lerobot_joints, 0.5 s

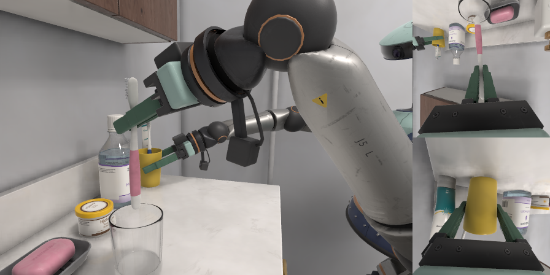R joints 99 -10 -116 35 -98 19 -141, 744 114 58, 81 45 -38, -49 87 0, 68. L joints 78 56 -13 64 80 -85 -21, 580 478 236, 83 -37 -41, 35 93 -11, 8. Torso joints 205. Camera 397 789 285, 24 -95 -19, -97 -25 1
{"right_j1.pos": 99.1, "right_j2.pos": -10.4, "right_j3.pos": -115.9, "right_j4.pos": 34.6, "right_j5.pos": -97.7, "right_j6.pos": 18.9, "right_j7.pos": -141.3, "right_grip.pos": 85, "left_j1.pos": 77.6, "left_j2.pos": 56.5, "left_j3.pos": -12.9, "left_j4.pos": 64.5, "left_j5.pos": 79.8, "left_j6.pos": -85.5, "left_j7.pos": -20.6, "left_grip.pos": 10, "t1.pos": 205.2}

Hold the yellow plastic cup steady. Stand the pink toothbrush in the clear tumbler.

{"right_j1.pos": 99.2, "right_j2.pos": -10.3, "right_j3.pos": -115.7, "right_j4.pos": 34.5, "right_j5.pos": -97.4, "right_j6.pos": 19.1, "right_j7.pos": -141.7, "right_grip.pos": 74, "left_j1.pos": 64.8, "left_j2.pos": 60.0, "left_j3.pos": -9.6, "left_j4.pos": 70.4, "left_j5.pos": 85.1, "left_j6.pos": -79.4, "left_j7.pos": -21.4, "left_grip.pos": 0, "t1.pos": 203.6}
